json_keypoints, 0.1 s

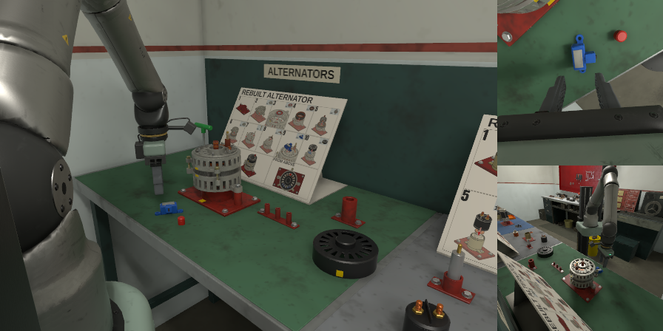R 567 -151 77, 0 0 -100, -100 8 0, 41. Base. Camera -272 -118 404, 90 -29 -32, -31 -95 -1
{"arm": {"points": [567.3, -150.5, 196.7, 597.6, -153.0, 76.6, 536.7, -148.3, 76.7]}, "base": [0.0, 0.0, 0.000]}

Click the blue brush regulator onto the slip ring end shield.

{"arm": {"points": [567.4, -150.6, 171.7, 594.3, -152.8, 51.6, 540.0, -148.6, 51.7]}}
